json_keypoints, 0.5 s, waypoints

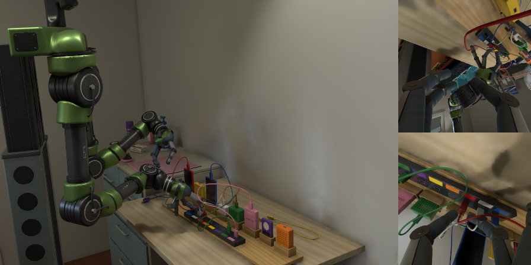R 473 -29 80, 62 8 -78, -59 71 -39, 62, tips 0 -21 146, 12 103 128, -12 13 147. L 381 167 228, -17 -67 -72, 81 -51 29, 31, tips 0 21 146, 12 -33 147, -12 -21 147. Base. Camera 147 -1556 748, 22 95 -23, 97 -23 -5
{"right": {"points": [399.3, -39.4, 174.1, 497.4, -58.5, 96.0, 449.0, -0.1, 64.2], "thumb": [0.0, -21.4, 145.9], "index": [11.5, 103.2, 128.3], "middle": [-11.5, 12.5, 147.1]}, "left": {"points": [401.6, 247.4, 314.2, 401.9, 153.7, 235.1, 360.8, 179.7, 220.3], "thumb": [0.0, 20.9, 145.6], "index": [11.5, -32.9, 147.1], "middle": [-11.5, -21.1, 146.7]}, "base": [0.0, 0.0, 0.000]}

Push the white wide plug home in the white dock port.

{"right": {"points": [386.4, -31.6, 203.7, 487.4, -35.8, 126.9, 432.1, 18.4, 96.3], "thumb": [0.0, -21.2, 145.9], "index": [11.5, 103.5, 128.1], "middle": [-11.5, 15.3, 146.3]}, "left": {"points": [401.8, 247.3, 314.0, 402.1, 153.6, 234.9, 361.2, 179.6, 220.2], "thumb": [0.0, 20.7, 145.5], "index": [11.5, -33.3, 147.5], "middle": [-11.5, -21.0, 146.7]}}
